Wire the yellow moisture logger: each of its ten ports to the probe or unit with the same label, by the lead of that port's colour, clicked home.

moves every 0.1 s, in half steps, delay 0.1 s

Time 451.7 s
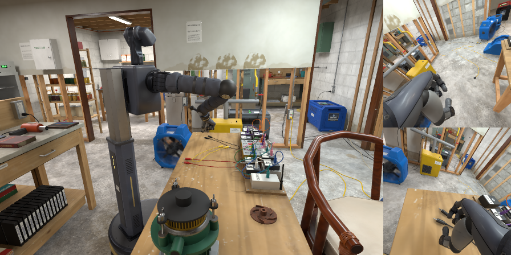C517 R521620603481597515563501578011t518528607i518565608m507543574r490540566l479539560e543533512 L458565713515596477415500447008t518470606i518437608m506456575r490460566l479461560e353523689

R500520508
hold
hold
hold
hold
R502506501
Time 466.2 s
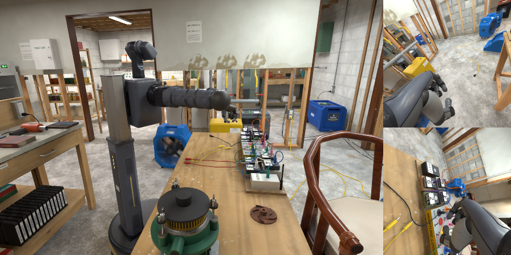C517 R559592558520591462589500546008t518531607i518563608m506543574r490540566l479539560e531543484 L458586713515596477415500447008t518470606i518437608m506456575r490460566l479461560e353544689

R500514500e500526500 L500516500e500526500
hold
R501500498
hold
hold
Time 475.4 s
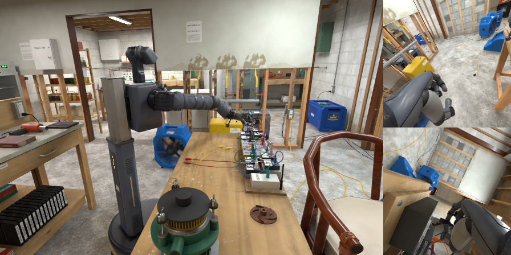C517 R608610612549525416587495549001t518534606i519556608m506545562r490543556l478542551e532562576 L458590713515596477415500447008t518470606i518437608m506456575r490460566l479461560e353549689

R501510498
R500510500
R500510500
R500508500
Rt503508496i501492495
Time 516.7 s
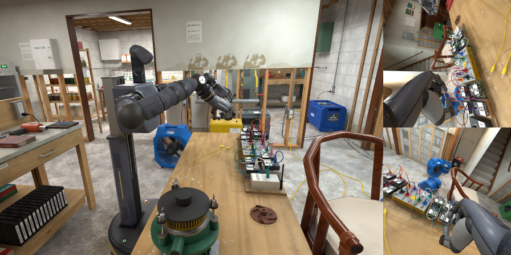C517 R535566487505596527598500481011t517529606i518566608m507543574r490540566l478539560e450542426 L557566584552583518466500594008t518470606i518436608m506457574r490460566l478461559e498538671

R512566618500526500500 L492494621480488548500
R512580618502526501500 L496498622480488548500
R510586617502524501500 L500498621480488548500
R510588617502524501500e602530600 L503500620478488548500e472506519
R512588618500524500500e596534613 L504502616478488546500e485502510
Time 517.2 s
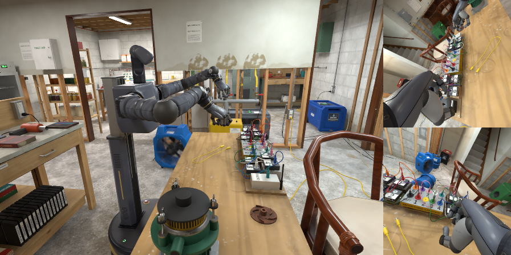C517 R538585520511596525591500459011t517529606i518566608m507543574r490540566l478539560e478544443 L553565616508600503456500590008t518470606i518436608m506457574r490460566l478461559e483542684

R509588619500524500500e584544626 L505500599481490536500e495500503
R509588619500524500500e570552633 L503500576486492527500e500502500
R510586617501524498500e554554638 L502500544491496516500
R510584611501524498500e535558637 L501500517497498510500
R507576592500520500500e517554613 L501500504
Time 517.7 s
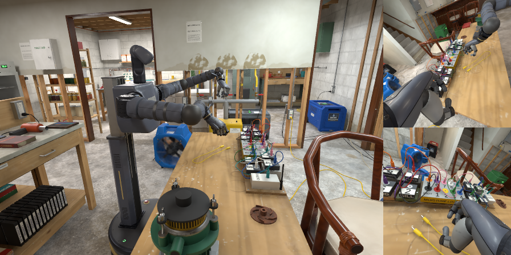C517 R541610553517596521579500439011t517529606i518566608m507543574r490540566l478539560e500557479 L552565639478596486449501586008t518470606i518436608m506457574r490460566l478461559e480543685

R503562570502514501500e503552584
R501540540e495546546
R500520515501502498500e493532517
R499506502
R500502500
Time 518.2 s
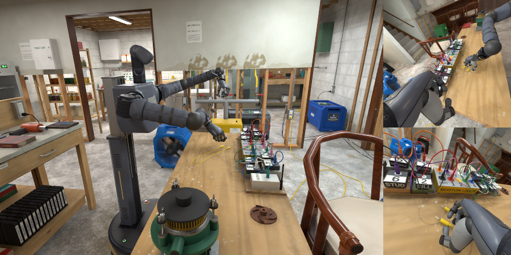C517 R542624569519596519571500430011t517529606i518566608m507543574r490540566l478539560e501570499 L553565640476596486449500586008t518470606i518436608m506457574r490460566l478461559e481543685

R500500500
hold
hold
hold
hold
R501506496500502500500
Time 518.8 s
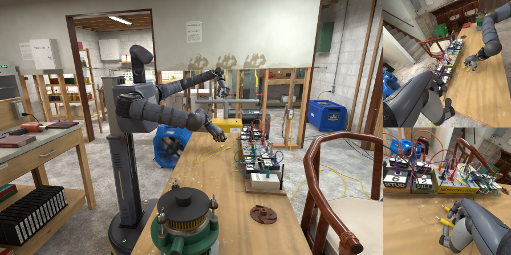C517 R542624569520596520572500430011t517529606i518566608m507543574r490540566l478539560e501570499 L553565640476596486449500586008t518470606i518436608m506457574r490460566l478461559e481543685

R504512493e494522498
R505516489500504500500e490534493
R506520485499508502500
R506522487
R504524493502504501500
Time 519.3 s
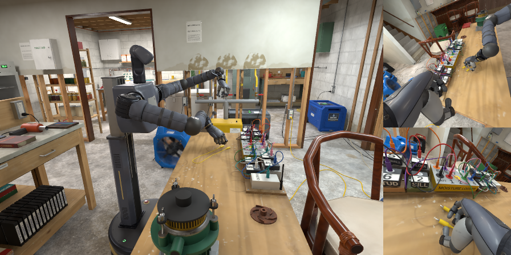C517 R544628566520596518568500427011t517529606i518566608m507543574r490540566l478539560e499575498 L553565640476596486449500586008t518470606i518436608m506457574r490460566l478461559e481543685

R501524496
R501522498e491524502
R500516500e489526501
R500512500e491520502
Re496510501
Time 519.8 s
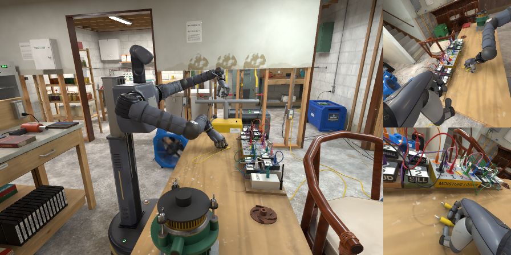C517 R544634566520596519567501426011t517529606i518566608m507543574r490540566l478539560e497580498 L553565640476596486449500586008t518470606i518436608m506457574r490460566l478461559e481543685

hold
hold
Rt500503500i500497500
Rt500505500i500495500
hold
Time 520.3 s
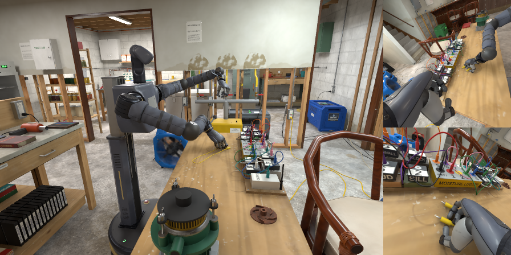C517 R544634566520596519568501426008t517531606i518564608m507543574r490540566l478539560e497581498 L552565640476596486449500586008t518470606i518436608m506457574r490460566l478461559e481543685

Ri500495500
Ri500495500
hold
Rt500502500
Rt501502498i501496498r500500499l501501499
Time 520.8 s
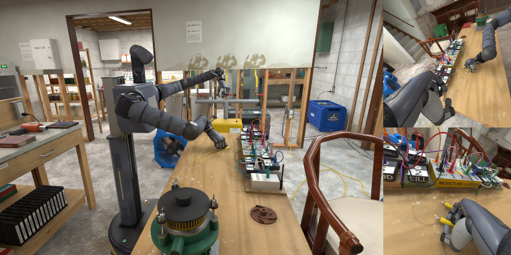C517 R544634566520596519567501426003t517534606i518558608m507543574r490540566l478539560e497581498 L553565640476596486449500586008t518470606i518436608m506457574r490460566l478461559e481543685

Rt501508495i502491495m500500497r500500497l501501498
Rt502513493i503487492l501500497
Rt501511494i502489494m500500497r500500497l501500497
Rt501508497i502493497m500500497r500500497
Rt500505498i501495498m500500497r500500497l501500498
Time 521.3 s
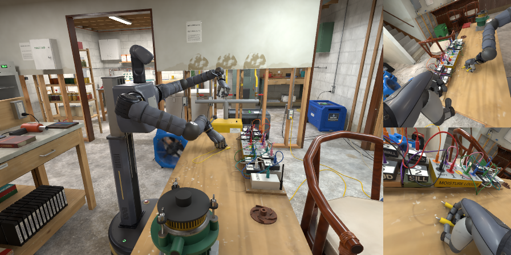C517 R544635566520596519568501426000t518535605i519556606m507544571r490540563l479539556e497582498 L553565640476596486449500586008t518470606i518436608m506457574r490460566l478461559e481543685

Rm500500497r500500497l500500498
Rm500500497r500500497l500500498
Rt501506498m500500497l500500498
R500496500m500500497r500501497l500501498
R500488500
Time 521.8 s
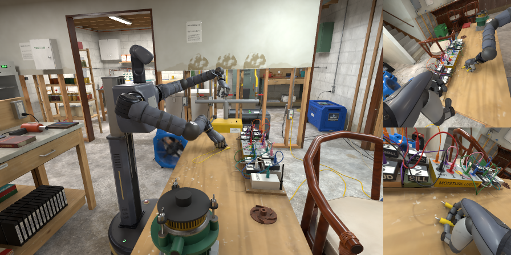C517 R544634566520596519568501426000t518535606i519557607m507544565r490540558l479540553e497581498 L553565640476596486449500586008t518470606i518436608m506457574r490460566l478461559e481543685

R504466501498494501500m500501498l500501499
R510444503494488507500
R522426504486478513500t501506497m500501498r499501499l500501499
R531416507480468517500
R537410511474460519500e522418519
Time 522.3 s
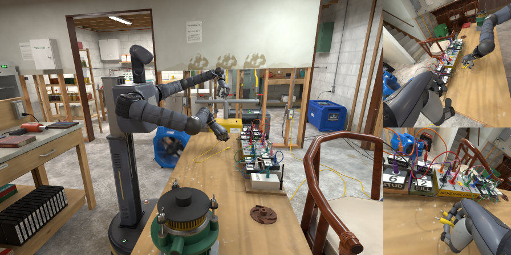C517 R548618566509599512579501438001t518535606i519557607m507545563r490541556l478541551e501571499 L553565640476596486449500586008t518470606i518436608m506457574r490460566l478461559e481543685

R539410509470456518500r500502499e519414528
R540410512468456516500e512420537
R538414511467456513500t501507497i501494497e507426542
R537424511466454509500t501509496i501492496
R537436511465454506500t501510495i502491495
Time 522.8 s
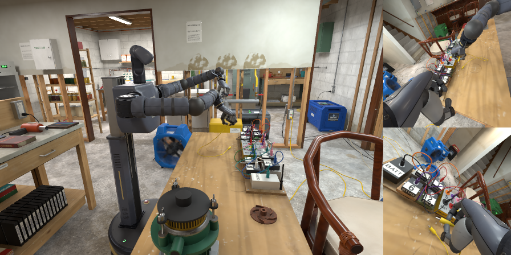C517 R558596568495599485596500472001t518535606i519557607m507545562r490543556l478541551e503553507 L553565640476596486449500586008t518470606i518436608m506457574r490460566l478461559e481543685

R537458511465454505500t501511494i502490494
R534480512465454500500t501513493i502488493
R535494510464454496500t502514492i502487492
R535502510464454494500
R533504508465454490500t503515492i500486492e499508504
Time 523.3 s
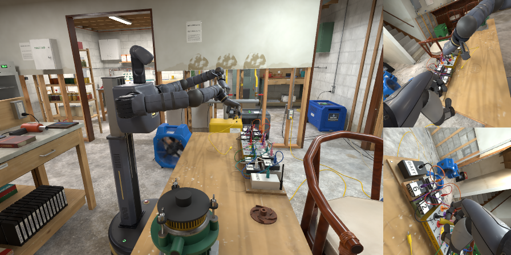C517 R568588570508587452599499516000t517536605i521556607m507545562r490543556l478541551e502544517 L553565640476596486449500586008t518470606i518436608m506457574r490460566l478461559e481543685

R531504507468454489500e502520494
R530504504469454485500e504526485
R530504504470454481500e505532476 Le500504500
R530504504471454479500e504536470
R530504503473454478500e504538464
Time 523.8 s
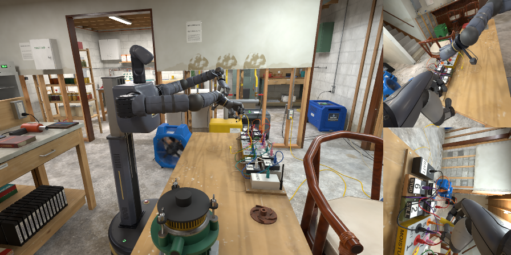C517 R578588572544566439582498557000t518535606i519556607m507545562r490543556l478541551e503549516 L553565640476596486449500586008t518470606i518436608m506457574r490460566l478461559e481543685

R531506501476454474500e503540455
R532510499477454471500e500542450
R532526499479456471500e495556453
R532542499483458472500e489568457
R523554498488466476500e487564467
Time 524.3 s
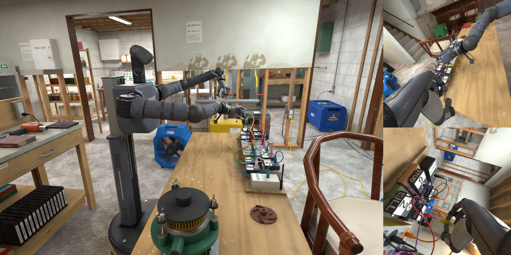C517 R589592573581537455550497587000t518535606i519556607m507545562r490543556l478541551e503561504 L553565640476596486449500586008t518470606i518436608m506457574r490460566l478461559e481543685

R517558499493474481500
R509542498497484489500t502511494i502490494
R502524499t501507497i501494497l500501499
hold
R500502500500500500500t501507497
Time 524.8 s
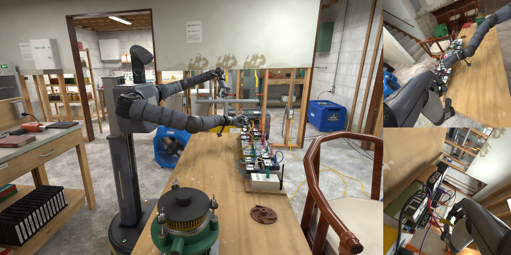C517 R592602573591525468534497594000t518535606i519556608m507545562r490543556l478542551e500573499 L553565640476596486449500586008t518470606i518436608m506457574r490460566l478461559e481543685

hold
hold
hold
hold
hold
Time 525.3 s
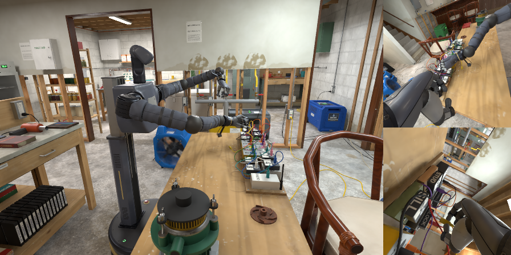C517 R592602573591525468534497594001t518535606i519556608m507545562r490543556l478542550e500573499 L553565640476596486449500586008t518470606i518436608m506457574r490460566l478461559e481543685

hold
hold
R500506500
R500514500498500499500e494516505
R498528499498500501500e490532507
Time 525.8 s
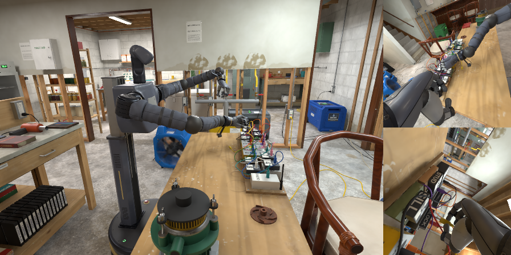C517 R592603573591525468534497594001t518535606i519556608m507545562r490543556l478542550e500573499 L553565640476596486449500586008t518470606i518436608m506457574r490460566l478461559e481543685

R498538499498500501500
R500532500498500501500
R499520502
R499514502
R500510500
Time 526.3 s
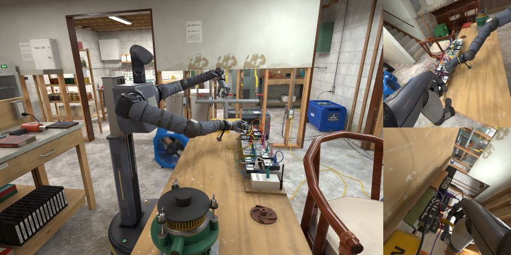C517 R592611574591525467534499594001t518535606i519556608m507545562r490543556l478542550e498580501 L553565640476596486449500586008t518470606i518436608m506457574r490460566l478461559e481543685

R499510498
R499510498
hold
R500504500t501509496i502491495l500500501
Rt501510495i502490494
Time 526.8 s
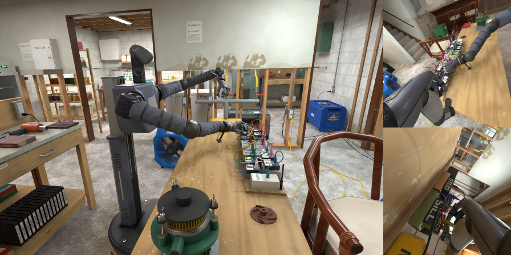C517 R592613573591525467534499594001t518535606i519556608m507545562r490543556l478542550e497581502 L552565640476596486449500586008t518470606i518436608m506457574r490460566l478461559e481543685

Rt501512494i502488493
Rt502515492i503485491m500500501
R501508498t504523485i504479484r500500501l501499500
R500512494t504526482i501475480
R500516494i504475480
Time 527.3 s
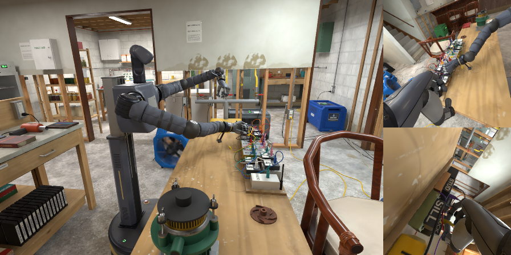C517 R592613573591525467534499594000t516536606i519556608m507545563r490543556l478542551e497581502 L552565640476596486449500586008t518470606i518436608m506457574r490460566l478461559e481543685

R500522494r500500499
R500524494i506475480
R500530492498500501500
R502532492
R502526492499500502500
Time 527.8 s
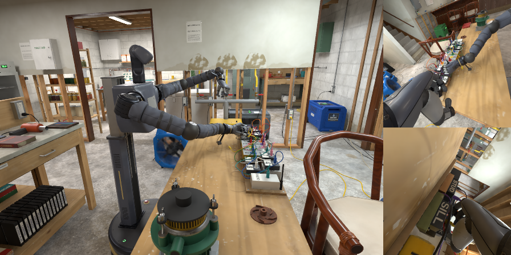C517 R592616573591524467534499594000t515537605i518557608m507545563r490543556l478541551e496583502 L552565640476596486449500586008t518470606i518436608m506457574r490460566l478461559e481543685

hold
R502524494
R501514496
R502502499
R502498499
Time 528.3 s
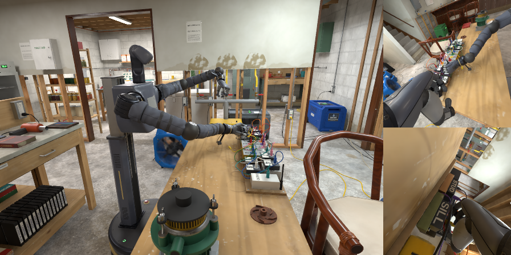C517 R592616573591525468534499594000t515537605i518557608m507545563r490543556l478541551e496583502 L552565640476596486449500586008t518470606i518436608m506457574r490460566l478461559e481543685

R501500498
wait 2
R500500500t505524483i506476482r500500501
R500500500500500500500t503514492i503486490m500499504r500500503l501499502
R496494501t502500500i500500498m500499509r500498507l501498506
R491486504t501494501i499506500m500500508r500498505l500498505
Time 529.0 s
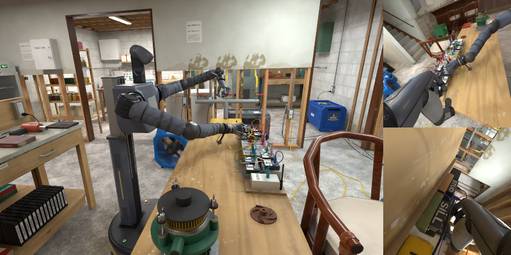C517 R592616573591525467534499594000t516537606i519557608m507544564r490543557l478541551e496583502 L553565640476596486449500586008t518470606i518436608m506457574r490460566l478461559e481543685

R481466507500500500500t501493501i499507500m499500506l500499503
R473444509501502502500t500494500i499507500r500500502l500500502e512468481
R467426507504506509500t500498500i499502500m500500502r500500502e518454482
R466418503508514517500e517450490
R470424497513522527500t500501500i500499500m500500501r500500502l500500502
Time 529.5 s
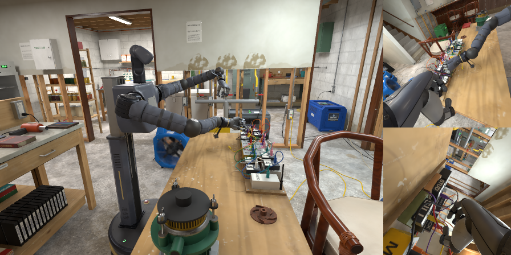C517 R586604575590529466536499593009t517530606i518564608m506544573r490541563l478539557e499576498 L552565640476596486449500586008t518470606i518436608m506457574r490460566l478461559e481543685

R471438492517528534500i500499500e516444511
R470458487520530539500r500500502e514442510
R473476486524532540500r500499501l501500501e513440514
R473490486529534537500r500499501e508444507
R474494482529534536500e505450497
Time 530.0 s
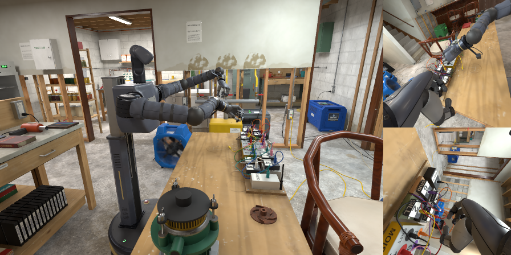C517 R577591572564561454559499581008t517531606i518564608m506544574r490541566l478539559e503561500 L553565640476596486449500586008t518470606i518436608m506457574r490460566l478461559e481543685

R475494480532534534500e504462495
R475496480535534531500e501468484
R475500480537532530500e499482475
R473506478538532528500e497508468
R473524478539534524500e494538465
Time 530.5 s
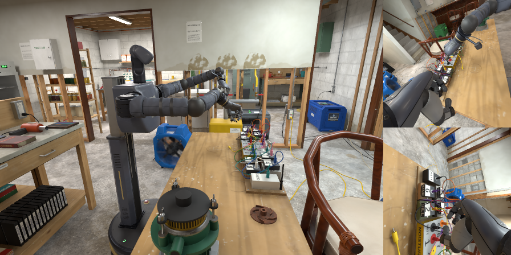C517 R569591567527589464581499558008t517531606i518563608m506544574r490540566l479539560e503551496 L553565640476596486449500586008t518470606i518436608m506457574r490460566l478461559e481543685

R473544478539534522500e489556459
R471564477543532519500e483564449
R471578477544532515500
R472584475542532512500
R471584477543530510500
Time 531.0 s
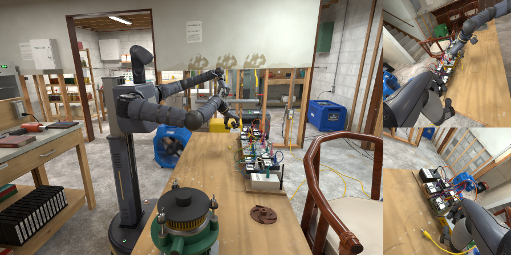C517 R560605562501600498596499529008t517531606i518563608m506544574r490540566l479539560e499567484 L553565640476596486449500586008t518470606i518436608m506457574r490460566l478461559e481543685

R474576482535524508500e453584459
R481560486526518505500
R490540493514512502500
R495520496506504500500
R498508499
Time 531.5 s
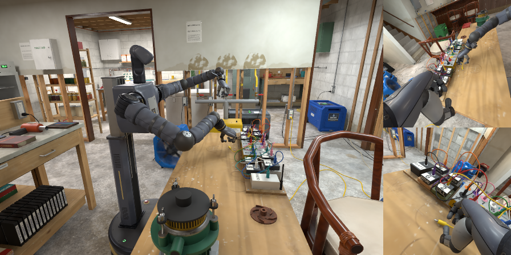C517 R554623559497596527600500508008t517531606i518563608m506544574r490540566l479539560e489586474 L553565640476596486449500586008t518470606i518436608m506457574r490460566l478461559e481543685

hold
R500500500
hold
hold
R502506501t500497500i500502500
R506512500500498500500
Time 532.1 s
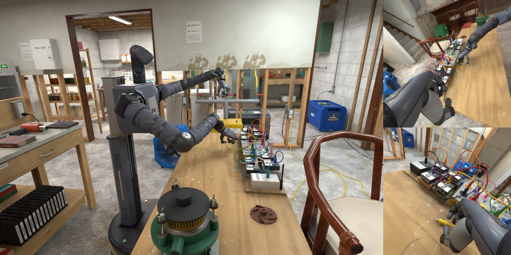C517 R554624559498596528600500508008t517531606i518564608m506544574r490540566l479539560e489586474 L553565640476596486449500586008t518470606i518436608m506457574r490460566l478461559e481543685

R512518501500494500500t500498500
R518520503500492500500
R515522500500494500500
R509522498500496500500
R504522501
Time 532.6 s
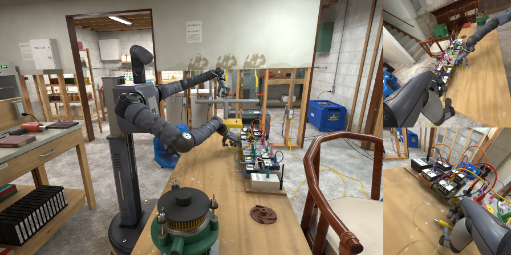C517 R557630559496596527599500513011t517528606i518565608m506544574r490540566l479539560e489587475 L553565640476596486449500586008t518470606i518436608m506457574r490460566l478461559e481543685

R500522500
R500518500
R500512500
hold
hold
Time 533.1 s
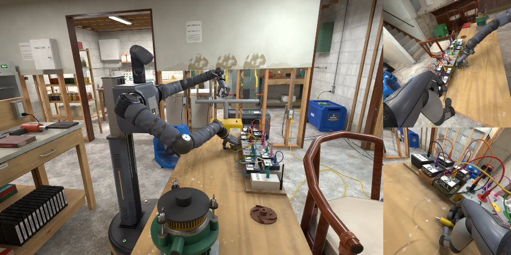C517 R558634559496596527599500514011t517529606i518565608m506544574r490540566l479539560e488590476 L552565640476596486449500586008t518470606i518436608m506457574r490460566l478461559e481543685

R500502500t500504500i500496500
Rt500505500i500495500
Ri500495500
Ri501495500
Ri501495500
Rt500501500i501495500
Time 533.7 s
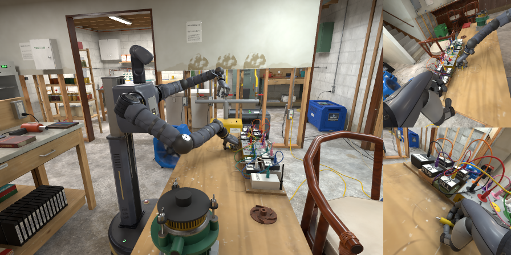C517 R558634559496596527599500514004t517533606i518560608m506544574r490540566l479539560e488590476 L552565640476596486449500586008t518470606i518436608m506457574r490460566l478461559e481543685

Ri500499500
Rt501504498i501495497m500500499r500500499l500500499
Rt501510495i501490494m500500497r500500497l500500497
Rt502514492i503487491
Rt501511494i502489494m500500497r500500497l501500497
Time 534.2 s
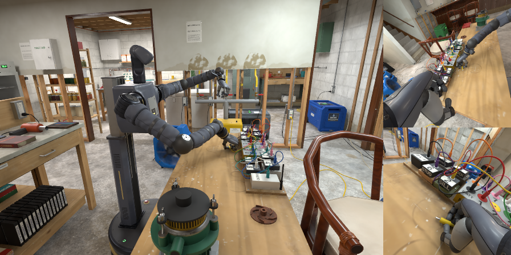C517 R557635559496596527599500514001t518534606i519557607m506544573r490540565l479539559e488590476 L553565640476596486449500586008t518470606i518436608m506457574r490460566l478461559e481543685

Rt501508497i502492497m500500497r500500497l501501497
Rt500505498i501494498m500500497r500500497
Rm500500497r500500497l500500498
Rm500500497r500500497l500500498
Rm500500497l500500498
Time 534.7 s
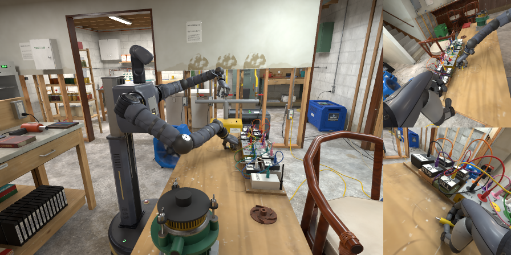C517 R557634559496596527599500514000t518535606i519556607m506544568r490540560l479540554e488590476 L552565640476596486449500586008t518470606i518436608m506457574r490460566l478461559e481543685

R500496500t501507497m500500497r500501498l500501498
R501488498498498499500t501506497m500500497
R501466496496496499500m500501498r499501499l500501499
R504446495490494499500r499501499l500501499e518462495
R509430490480486496500m500501499e530440498
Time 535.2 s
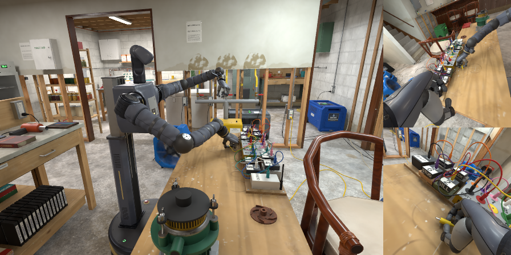C517 R558631559496597526599500515001t518535606i519556608m506544563r490541558l479541552e489588476 L553565640476596486449500586008t518470606i518436608m506457574r490460566l478461559e481543685

R513418483471476494500t500507497i501493496r500501499
R517414478463472489500t500506497i501494497r500501499
R519416476460468486500
R521416477459468484500r500501499
R521416477459468482500
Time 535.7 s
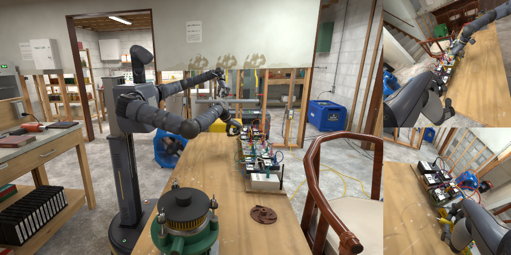C517 R563607552504600493592499540001t517535606i519556608m506545563r490542556l478542551e498566476 L553565640476596486449500586008t518470606i518436608m506457574r490460566l478461559e481543685

R521424477461468478500
R521432477464468475500
R522452475466468474500
R522472475467468472500e495468480
R524490476470468468500
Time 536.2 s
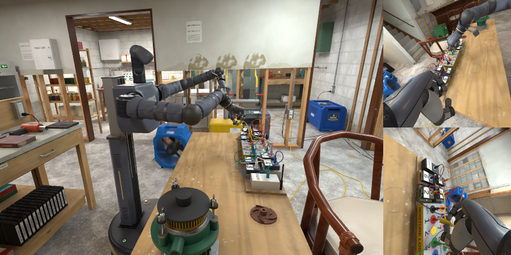C517 R569590545529589466577499564001t517535606i519556608m506545563r490543556l478542551e499555475 L553565640476596486449500586008t518470606i518436608m506457574r490460566l478461559e481543685

R523500478472466467500
R524504476473466465500
R524506476475468464500
R524510476480468463500
R526516476482466461500t501507497i501493496
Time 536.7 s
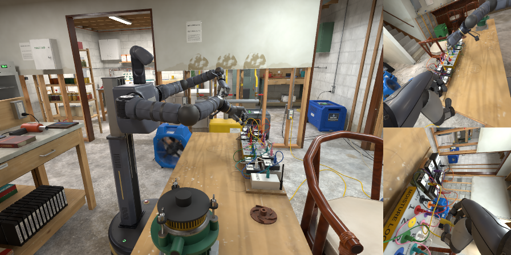C517 R577588538567563460553498585001t517535606i519556608m506545563r490543556l478542551e495554467 L553565640476596486449500586008t518470606i518436608m506457574r490460566l478461559e481544684

R528532477484468460500
R525548478488470461500
R520556481492476471500t501508496i502491495
R514554487493484479500t501510495i502490494
R507538496497492489500t501506497i501494497
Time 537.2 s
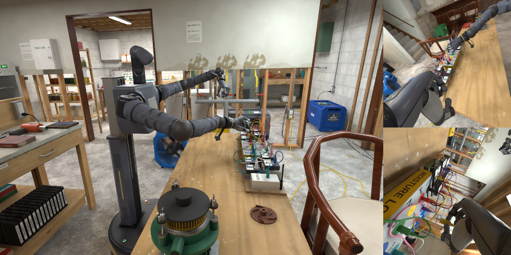C517 R585597533592531477526497597001t517535606i519556608m506545563r490543556l478542551e488569458 L553565640476596486449500586008t518470606i518436608m506457574r490460566l478461559e481544684

R502520499499498496500
hold
hold
hold
hold
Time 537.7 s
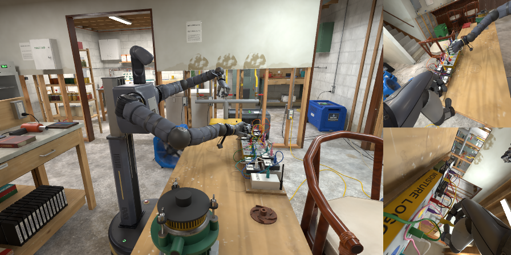C517 R586602532595525479522497598001t518535606i519556608m506545563r490543556l478542551e486576458 L553565640476596486449500586008t518470606i518436608m506457574r490460566l478461559e481544684

hold
R500506500
R500516500e496508505
R500530500502500499500e493520508
R499538502t501507497i502493496e491532510
R499534502e491530508
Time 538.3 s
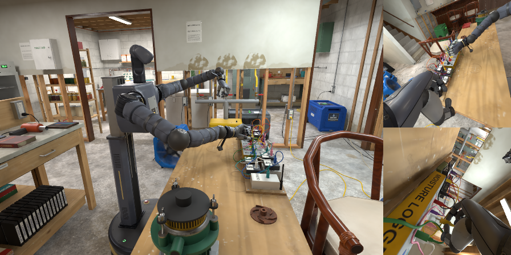C517 R586607533595525480522496597001t518535606i519556608m506545563r490543556l478542551e485578459 L552565640476596486449500586008t518470606i518436608m506457574r490460566l478461559e481543685

R500520500
R500512500
R500510500
R500510500
R500510500
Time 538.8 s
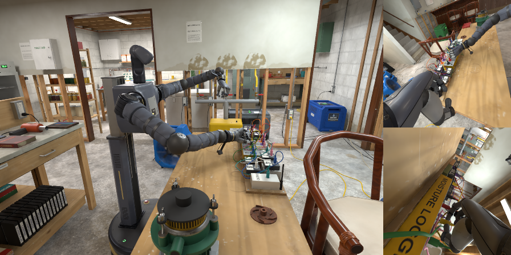C517 R586612533595525480522496598001t518535606i520556608m506545563r490543556l478542551e483583461 L552565640476596486449500586008t518470606i518436608m506457574r490460566l478461559e481543685

R500508500
Rt501508496i500491495
Rt501510496i501490495
Rt502512495i502489494
R502502499t502514493i503486492
